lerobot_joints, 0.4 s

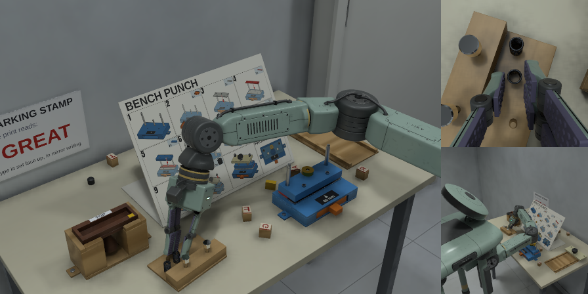R joints 14 92 -86 76 108 -73 141, 760 365 837, -8 46 -88, 98 17 0, 20. Torso joints 590. Base. Camera 171 993 1657, 50 -66 -55, -80 -60 -1
{"j1.pos": 13.5, "j2.pos": 92.2, "j3.pos": -85.8, "j4.pos": 76.0, "j5.pos": 108.5, "j6.pos": -72.5, "j7.pos": 140.6, "grip.pos": 16, "t1.pos": 589.5, "forward.pos": 0.0, "left.pos": 0.0, "turn_left.pos": 0.0}

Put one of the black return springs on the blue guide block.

{"j1.pos": 13.7, "j2.pos": 91.9, "j3.pos": -86.0, "j4.pos": 76.4, "j5.pos": 108.0, "j6.pos": -72.1, "j7.pos": 141.1, "grip.pos": 6, "t1.pos": 589.5, "forward.pos": 0.1, "left.pos": 0.2, "turn_left.pos": 0.0}
